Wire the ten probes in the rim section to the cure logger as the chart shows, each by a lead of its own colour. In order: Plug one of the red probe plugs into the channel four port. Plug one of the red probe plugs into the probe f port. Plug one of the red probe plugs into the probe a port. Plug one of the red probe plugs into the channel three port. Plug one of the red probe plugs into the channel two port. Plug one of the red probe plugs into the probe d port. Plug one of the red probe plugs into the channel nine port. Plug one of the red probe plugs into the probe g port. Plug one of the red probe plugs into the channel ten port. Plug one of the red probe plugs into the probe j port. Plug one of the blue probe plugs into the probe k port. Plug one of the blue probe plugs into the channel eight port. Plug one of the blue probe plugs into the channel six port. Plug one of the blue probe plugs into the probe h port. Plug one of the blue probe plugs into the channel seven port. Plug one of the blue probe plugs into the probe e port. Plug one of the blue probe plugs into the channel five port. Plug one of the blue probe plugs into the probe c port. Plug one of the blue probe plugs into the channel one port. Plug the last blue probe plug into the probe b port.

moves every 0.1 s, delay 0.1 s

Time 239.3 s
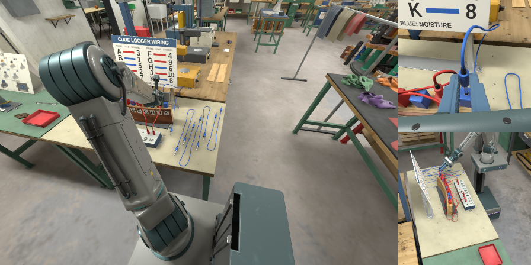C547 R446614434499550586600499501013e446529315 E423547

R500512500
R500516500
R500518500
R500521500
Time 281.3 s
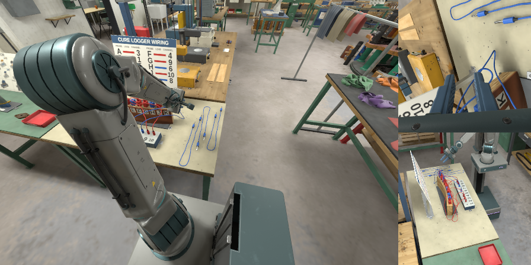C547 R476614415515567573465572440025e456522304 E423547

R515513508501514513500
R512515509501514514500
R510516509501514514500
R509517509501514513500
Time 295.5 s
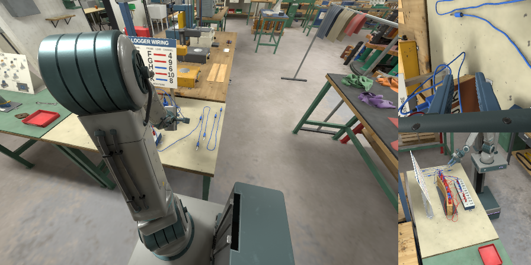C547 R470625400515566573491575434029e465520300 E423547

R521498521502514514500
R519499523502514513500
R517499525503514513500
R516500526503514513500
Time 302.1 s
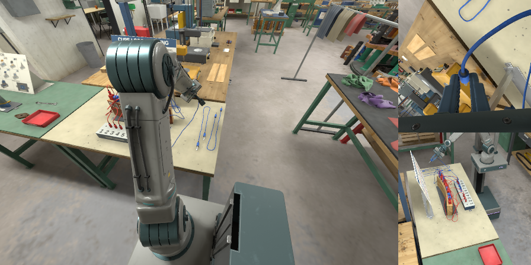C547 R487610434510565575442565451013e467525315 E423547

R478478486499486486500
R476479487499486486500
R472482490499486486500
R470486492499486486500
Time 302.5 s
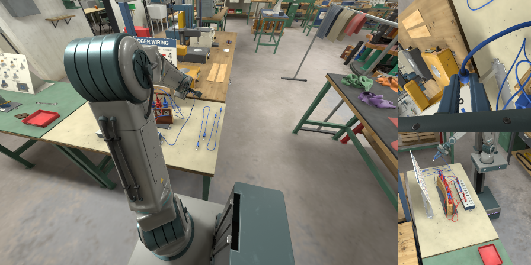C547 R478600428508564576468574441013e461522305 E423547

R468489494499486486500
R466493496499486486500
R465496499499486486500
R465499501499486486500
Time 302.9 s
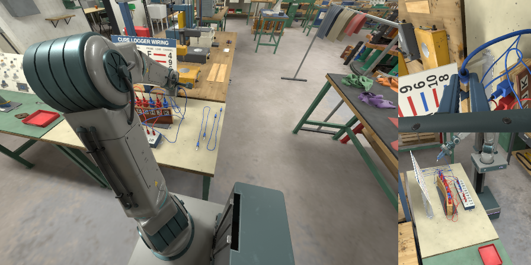C547 R464596426505564577496577436013e454522301 E423547

R465500502499486486500e486503500
R465501502499486486500e486503501
R465501502499486486500e485504501
R465501502499486486500e485504501
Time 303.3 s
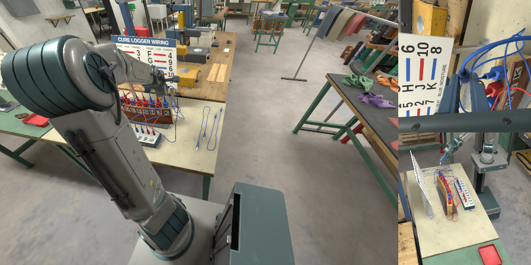C547 R450597427503564576525573437013e448523301 E423547

R465501501499486486500e486505501
R466500502499486486500
R466501502499486486500
R466501502499486486500
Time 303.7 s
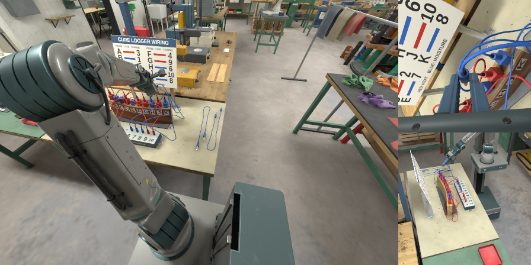C547 R435597427501565576552564444013e442525302 E423547

R466501502499486486500
R466500502499485486500
R466500502499485486500
R466501501499486486500
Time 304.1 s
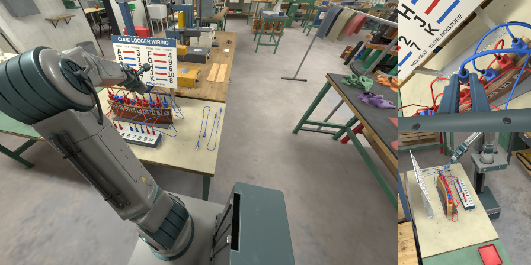C547 R421597428499566575575550457013e437528304 E423547

R466501502499486486500
R466501502499486486500
R467502503499486486500
R467504505499486486500
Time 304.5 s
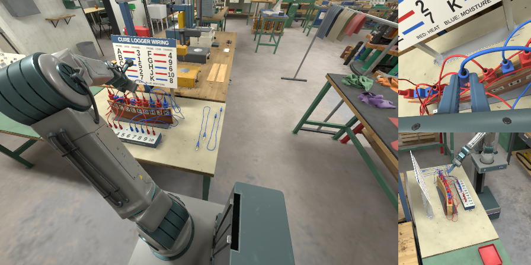C547 R406597429498568573591532473013e432531307 E423547

R470509509499486486500
R475515512499486486500
R482520515499487487500
R489522517500488489500
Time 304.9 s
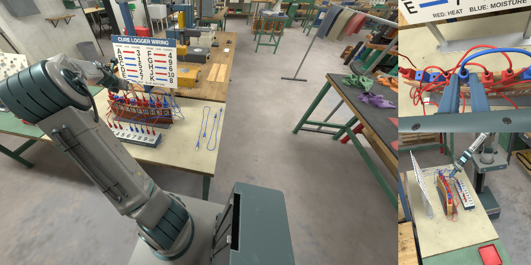C547 R394602433497570572599511492013e427537314 E423547

R497522517500490492500
R501519514500494495500
R502512508500497497500
hold
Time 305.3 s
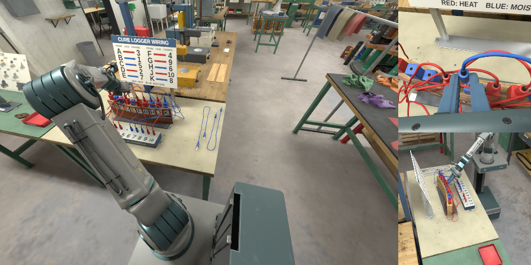C547 R393611439497571571600500504013e425541321 E423547

hold
hold
hold
hold
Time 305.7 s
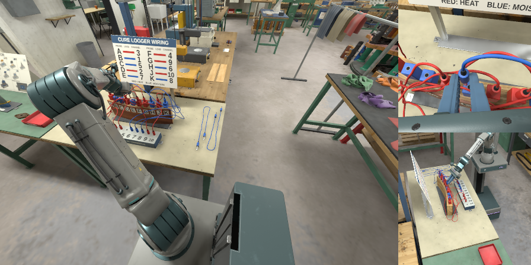C547 R393611440497570571600500505013e425541321 E423547

R501500500
R504504500
R506508500
R504507497
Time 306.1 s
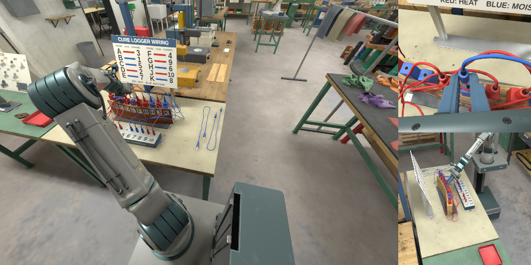C547 R394613440497570571600500505013e426541321 E423547

R500504492
R496501486
R496500484
R498500495
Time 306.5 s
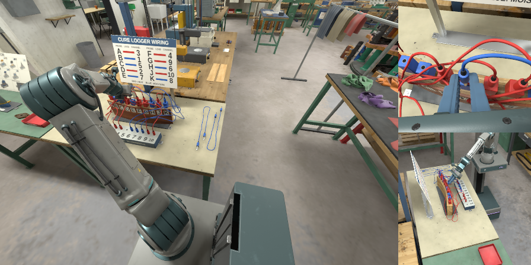C547 R394614435497570571600500505013e424540317 E423547

R502499507
R504498513
R503496511
R501496506
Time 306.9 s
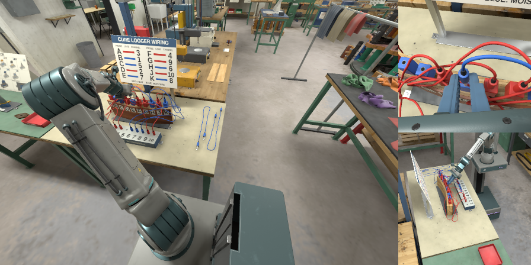C547 R395613439497570571600500505013e425541320 E423547

hold
hold
R500500500
hold
R500500501499500500500
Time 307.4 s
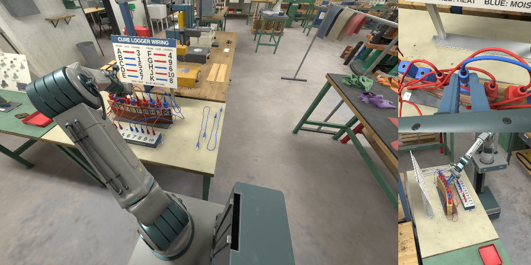C547 R395612439497570571600500505013e426541320 E423547

R500501501498500499500
R500504501
R500507500
R500509499
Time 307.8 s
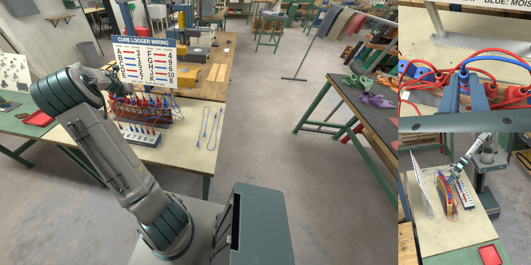C547 R394614440497572570600499505013e425542322 E423547

R500510499
R500507500
hold
hold
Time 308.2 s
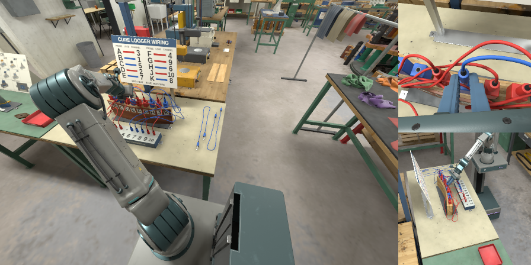C547 R394617440497572570600499505013e424543322 E423547

R500508500
R500516500
R500521500
R500521500
R500520499
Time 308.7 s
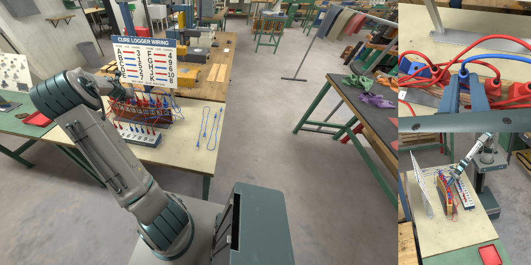C547 R394620440497570571600500505013e422545323 E423547

hold
R501507499
R501503499
R501502500
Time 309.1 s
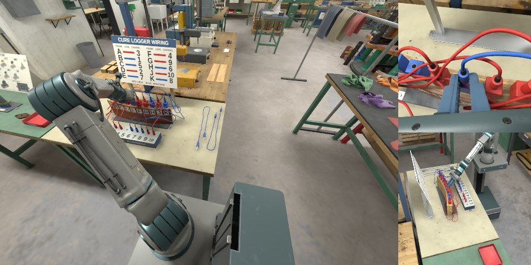C547 R394621440497570571600499505013e422544322 E423547

hold
hold
R500501500499501500510
R500500500499501500506
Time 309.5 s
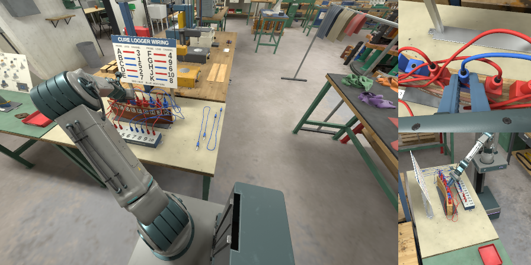C547 R394621440497571570600499505014e423544323 E423547

R500498501
R501496503
R500497508
R499500511
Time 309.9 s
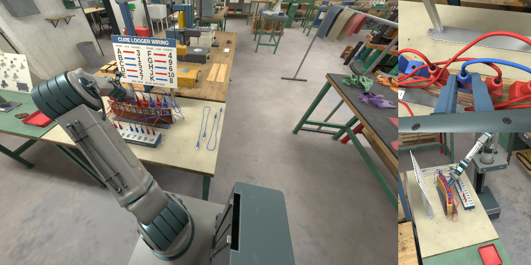C547 R395620441498572570600499504019e423545324 E423547

R500504508
R501506503
R500504498
R499501495
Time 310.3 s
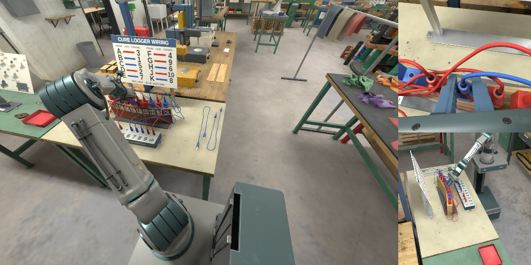C547 R395622443498572570600499504019e423547326 E423547

R500500490
R501499487
R501498491
R500498498
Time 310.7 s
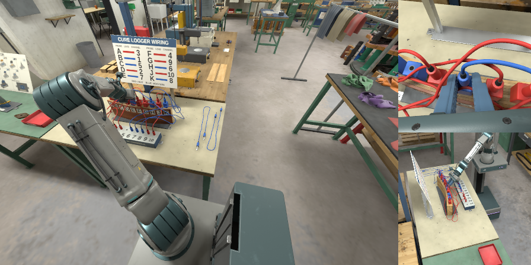C547 R395622439497572570600499504019e423544322 E423547

R500499502
hold
hold
R500500500500500500482
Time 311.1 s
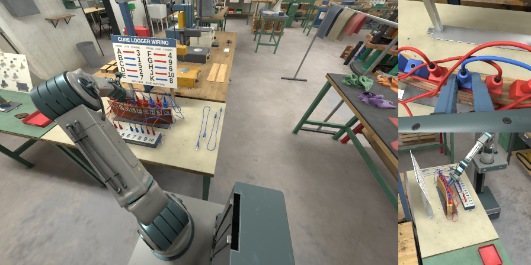C547 R394622440498572570600499504019e423545323 E423547

hold
hold
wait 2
R500504500
R500508500
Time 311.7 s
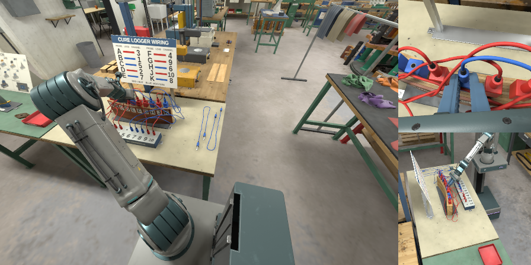C547 R394622440497571570600499504013e423545323 E423547

R500511500
R500514500
hold
R500511500
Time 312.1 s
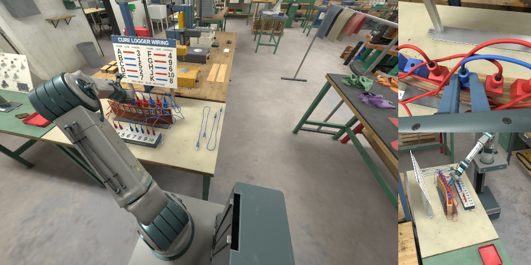C547 R394622440497570571600500504013e421545323 E423547

R500505500
R500500500
R500499500
hold
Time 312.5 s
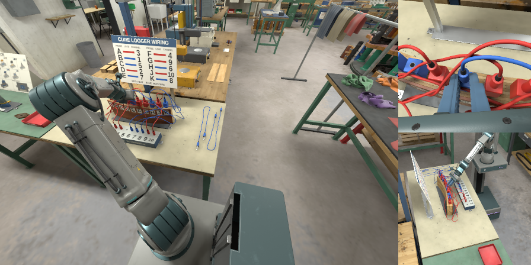C547 R394622439498572570600499504013e422545323 E423547

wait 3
R501498500
hold
hold
R501498500500500500510
hold
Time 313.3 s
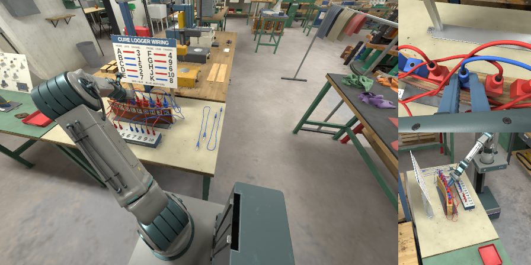C547 R395622440497572570600499504023e423545323 E423547

hold
hold
R500498494
R501494484
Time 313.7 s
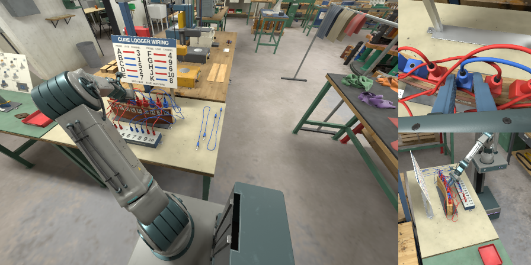C547 R395622439497572569600499504023e423544322 E423547

R501488472498500500500
R504484462493500500500
R511484456489501500500
R520487454485502501500
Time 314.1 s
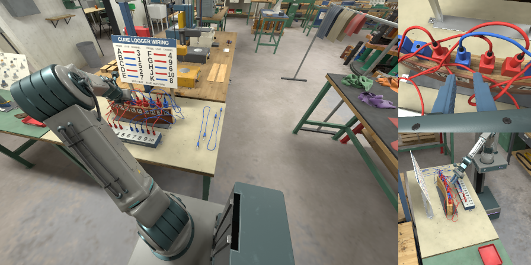C547 R397616424497577563600500504023e429535313 E423547

R529492457483502501500
R539497463482502501500
R546502469482502500500
R549505474482502500500
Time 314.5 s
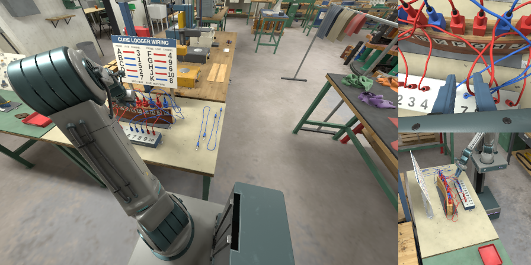C547 R412614408498590543600502501023e443527308 E423547

R550507476482501501503
R551508477482502501503
R551508477483502501500
R550508477483502500500
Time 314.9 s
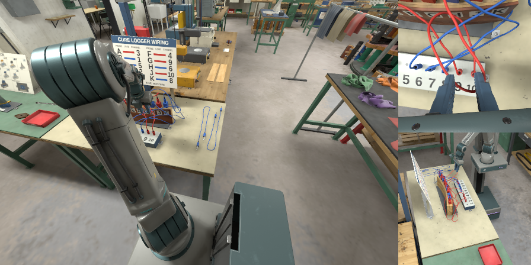C547 R433617398497598519600503498026e453524309 E423547

R550507477483502500500
R549507477482502501500
R550507477482502501500
R550507477483501500500
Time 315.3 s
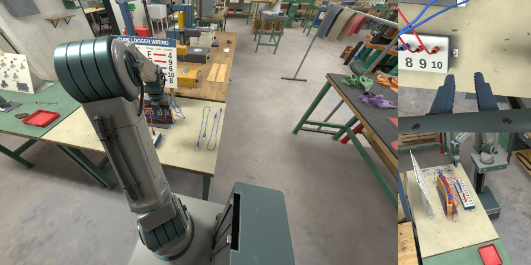C547 R454620388496600494600504494026e459524312 E423547

R549507477483501500503
R549507478483502501500
R549508479482502501500e514509522
R550509479482502500500
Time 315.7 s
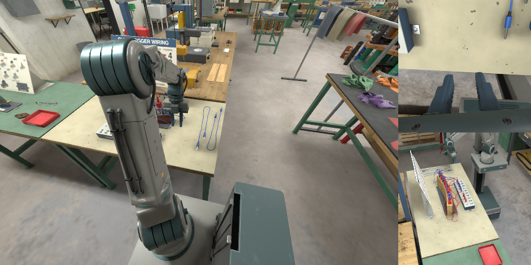C547 R475623379494595470600503491029e464527320 E423547

R548515483483501500500
R543524490484501500500
R534532500484502500500
R523539510484502501500
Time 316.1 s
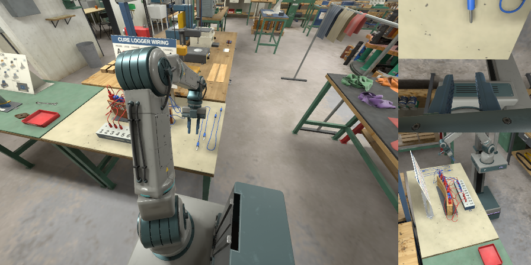C547 R493632375493585448599501488029e468537335 E423547

R513542517485501501500
R507541520486501500500
R503534517489501500500
R502526513493501500500
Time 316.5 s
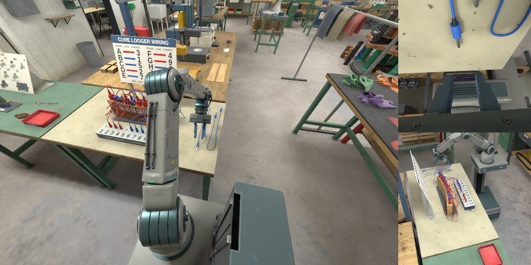C547 R497649382491573432599500486029e472558355 E423547

R501516508497500500500
R500507504499500500500
hold
hold
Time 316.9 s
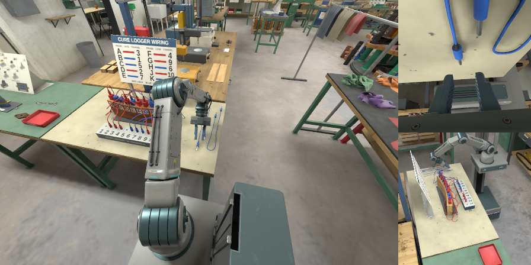C547 R497653384491570430599499486029e472564359 E423547

hold
R498508499
R495515499
R495519499500500501500
R497519499501500501500
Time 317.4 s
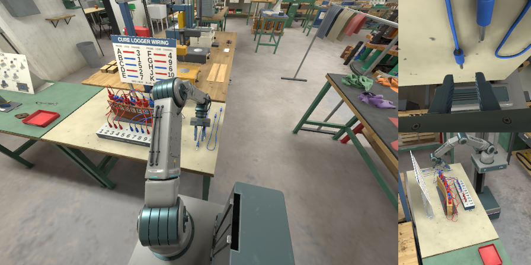C547 R496657384491570430599500486029e472566360 E423547

R499517499
R499513500
hold
hold
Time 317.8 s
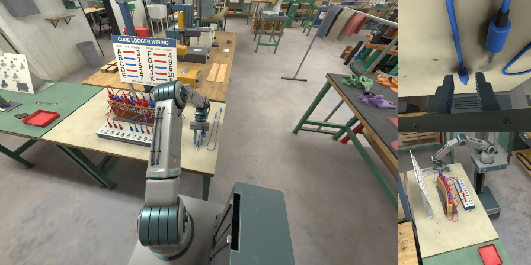C547 R495664384490571430599500486029e472569361 E423547

hold
R500500500500500500472
hold
hold
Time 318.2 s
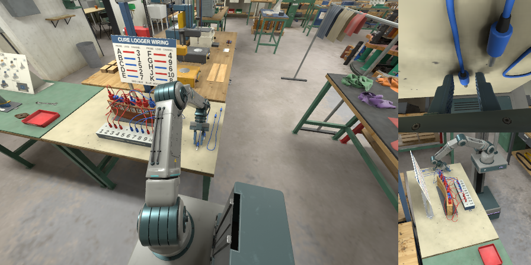C547 R495664384490571430599500486013e472569361 E423547

hold
hold
hold
R500489498501500500500
R500477496503500500500
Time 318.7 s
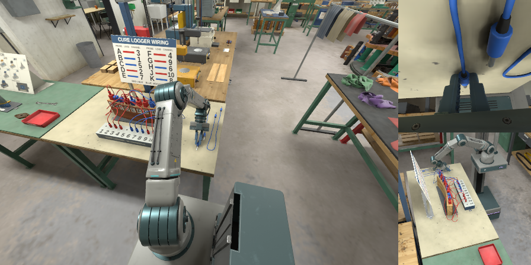C547 R495662384490571430599500486012e472567361 E423547

R499465494507499499500
R499459493510499499500
R498453493513499499500
R496452493515498499500
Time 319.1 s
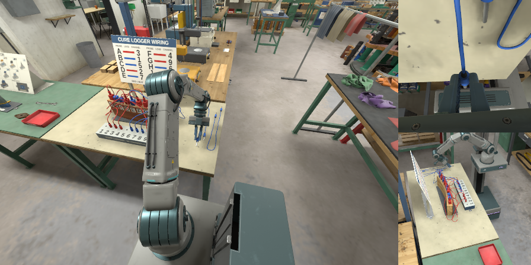C547 R495646381491580441599501487012e470550349 E423547

R487454494516498499500
R476458496516498499500
R464469501516499499500
R454481504516499500500
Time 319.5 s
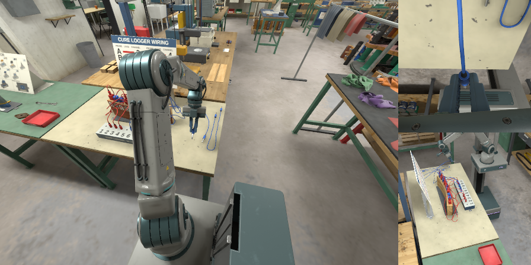C547 R485629380494592462600502490012e466532329 E423547

R449492507516499500500
R448497508516498499500
R447500508517498499500
R447500508517499500500
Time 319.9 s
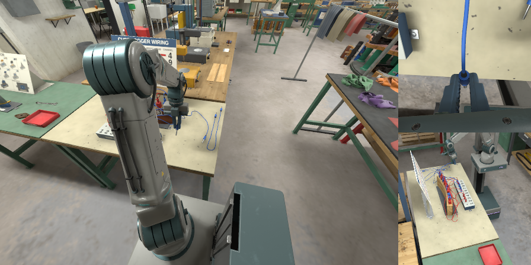C547 R463627383496599485600503494012e461526315 E423547

R448500508517499500500
R447500508517498500500
R447500508517498500500
R448499508517499499500
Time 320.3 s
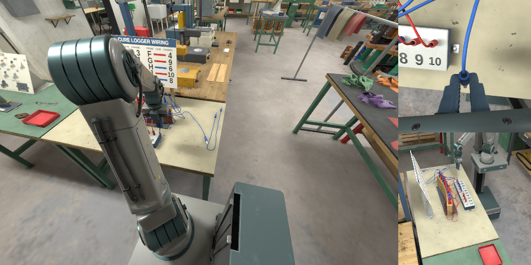C547 R441627386496600509600504497012e456523307 E423547

R448499509517499499500
R447500508517498500500
R447500508517498500500
R447500508517498500500
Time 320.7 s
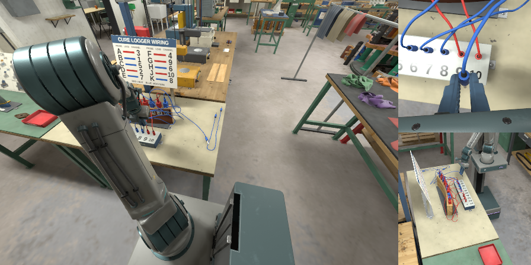C547 R419627390497594533600503500012e449523303 E423547

R447500508517498499500
R448501510517498499500
R450506513517499499500
R454513517516499500500
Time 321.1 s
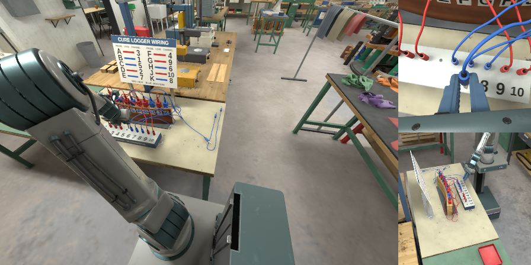C547 R397628394497584555600501502012e432528299 E423547

R467522521515499500500
R482528524514499499500
R494525521510499499500
R500519516506499500500
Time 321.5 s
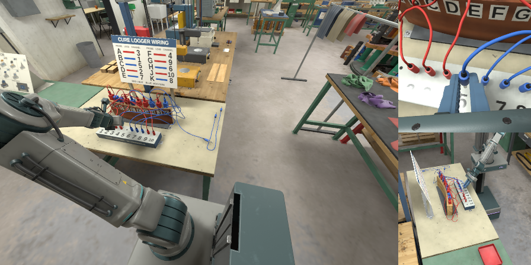C547 R387638403497572569600500504012e410542295 E423547

R504510509
hold
hold
R501500500
R501501501
